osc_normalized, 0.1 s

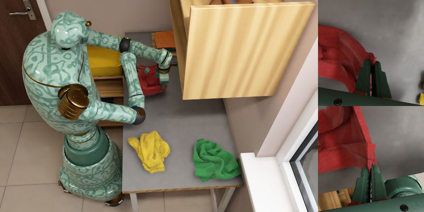R 358 45 958, 17 -3 -98, -18 -98 0, 4. L 501 22 960, 0 1 -100, -18 -98 -1, 5. Base. Camera 226 -1071 2193, 14 61 -78, 97 -22 0

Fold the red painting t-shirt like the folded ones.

[0.000, -0.002, 0.000, 0.000, 0.000, 0.000, 1.00, 0.000, -0.002, 0.000, 0.000, 0.000, 0.000, 1.00, 0.007, 0.026, 0.000]
